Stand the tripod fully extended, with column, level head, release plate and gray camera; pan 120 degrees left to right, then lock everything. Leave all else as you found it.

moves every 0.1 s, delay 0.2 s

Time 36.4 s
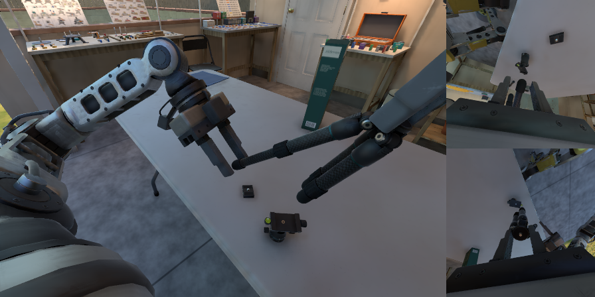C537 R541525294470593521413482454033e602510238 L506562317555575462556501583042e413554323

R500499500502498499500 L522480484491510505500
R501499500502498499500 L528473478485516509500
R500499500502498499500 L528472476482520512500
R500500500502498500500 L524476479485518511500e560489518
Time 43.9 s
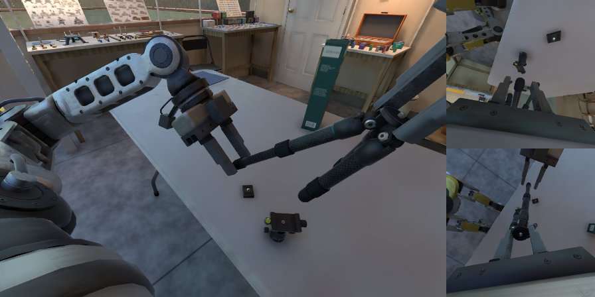C537 R542525294468592521508481598033e601495227 L507561317555576465554499584042e411548323

R501499501502498499500 L528473476482520512500
R500499500502498499500 L524476478484517511500
R500499499502498499500 L519481483489512508500
L510489491494507504500
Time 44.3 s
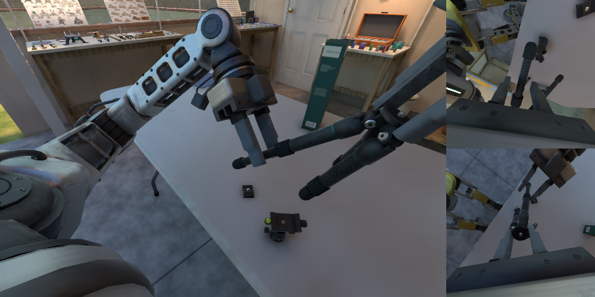C537 R542525295469592522504478597033e601495227 L519550308532571437571526566042e440555335

R500499500 L503496497498502501476
hold
hold
hold
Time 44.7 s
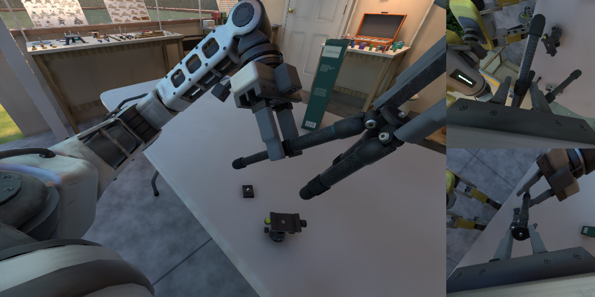C537 R542525295469592523503476597033e601495227 L523546305523567430574535558025e453554337

R500500500499502502500 L501500500501499499500
R499500499492509506500 L501501501505494496500
R499499498485517511500 L502501502510489492500
R497499498480522514500 L502500503514485490500
R498498497477524515500 L502500503516483489500
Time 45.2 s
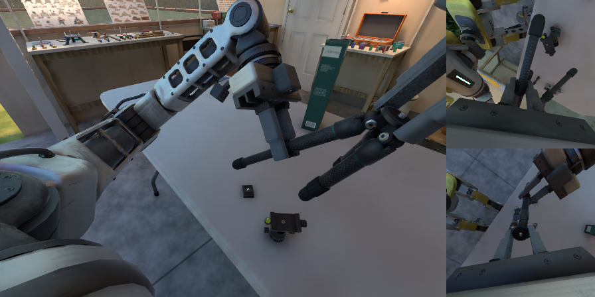C537 R542525294467592520509482598033e601496227 L523546305527569433573531561022e451554337

R497498497476525516500e500503504 L502500503517483489500
R497499498477524516500 L502500503516484489500
R498498498480520513500 L502499503513487491500
R498498499485515510500 L501499502510490493500
